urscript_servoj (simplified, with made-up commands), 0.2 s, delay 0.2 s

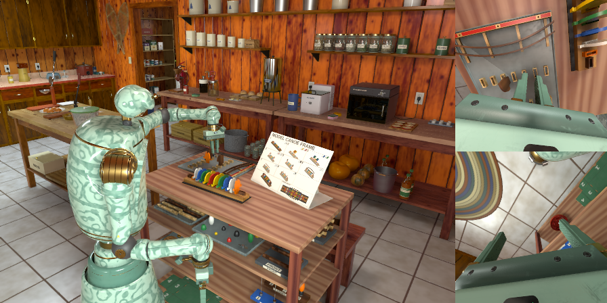R joints 6 -2 11 107 136 124 125, 372 -295 617, 0 0 -100, 0 100 0, 110. L joints 104 71 -87 94 -119 108 -83, 511 415 937, 4 -12 -99, -95 -31 -1, 16. Torso joints 241. Base. Camera 307 -1350 1569, 15 93 -34, 99 -15 0
right: servoj([0.0985, -0.0273, 0.1952, 1.8597, 2.3805, 2.1671, 2.1872])
right: rq_move(0)
left: servoj([1.8107, 1.2353, -1.5254, 1.6426, -2.0708, 1.8859, -1.4498])
left: rq_move(218)
set_torso([0.241])
set_base([0.000, 0.000, 0.0000])

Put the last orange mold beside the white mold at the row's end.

right: servoj([0.0987, -0.0273, 0.1948, 1.8593, 2.3797, 2.1671, 2.1876])
left: servoj([1.7697, 1.3706, -1.4946, 1.5262, -2.0466, 1.8414, -1.3807])
